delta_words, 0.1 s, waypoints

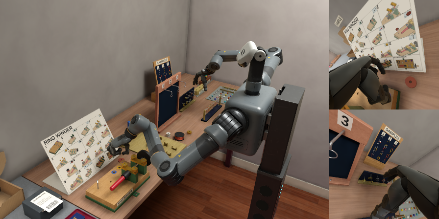R 269 853 1965, -1 100 0, -50 -1 87, 96, tips 17 -11 122, 29 104 124, 6 105 125, -13 40 67. L -198 989 1353, 1 100 0, 98 -1 19, 17, tips 17 -23 108, 26 -70 110, 6 -44 73, -13 -40 65. Base. Camera 1069, 2 47 88, 100 -4 0

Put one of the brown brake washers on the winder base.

R left 1 close 1t500500500i500500500m500500500r500500499 L right 3 down 35 away 41 ccw 14 open 12t500508500i500492499m500500501r500500502 B500500500
